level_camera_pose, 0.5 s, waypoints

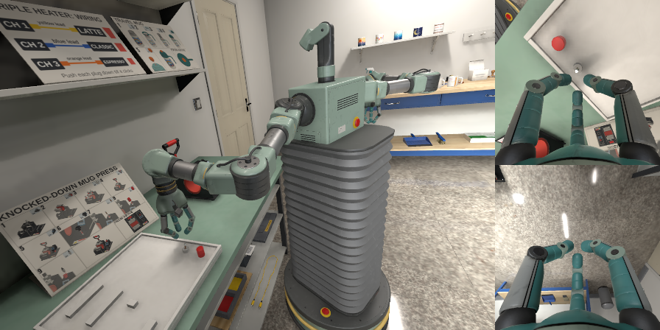R 700 394 1400, 0 100 0, -59 0 81, 14, tips 0 -15 147, 13 8 146, -13 7 146. L -289 447 615, -1 100 0, -47 0 -88, 23, tips 0 19 146, 17 -9 146, -17 -10 147. Base. Camera 1372, -6 38 92, 99 15 0
R675598600500600500441500581014t500500500i500500500m500500500 L428612404499600500453500412023t500500500i500500500m500500500 B500500500

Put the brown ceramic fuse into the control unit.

Ri500501500m500501500 L427619404499600500421500438023
